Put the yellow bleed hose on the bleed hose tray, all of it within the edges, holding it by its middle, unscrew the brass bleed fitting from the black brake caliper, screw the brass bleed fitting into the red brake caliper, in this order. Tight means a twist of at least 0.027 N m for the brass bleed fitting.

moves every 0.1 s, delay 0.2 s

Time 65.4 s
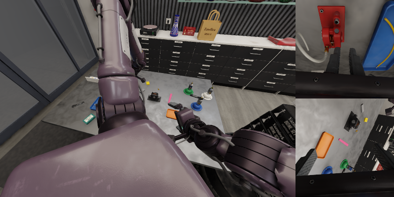C550 R533600308482564574464425556110e586514207 L460633386458591501480492402017e479506339 E568549

L498499499499453506500
L497500499500454507500
L498500498500454508500
L498499498500454508500
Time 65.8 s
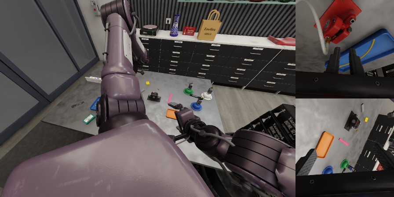C550 R533600308482564574464425556110e585514206 L459633386460586468551492414017e478520347 E568549

L498499498500454509500
L498499498501454509500e505528508
L498499498502454509500
L498498498502455510500e489513502
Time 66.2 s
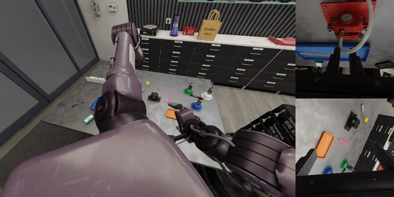C550 R533600308482564574464425556110e585514206 L459633386484582445598505478017e480537354 E568549

L498498498501455511500e481508499
L499498498501461510500
L499499498501471508500e482506498
L499499497501477506500
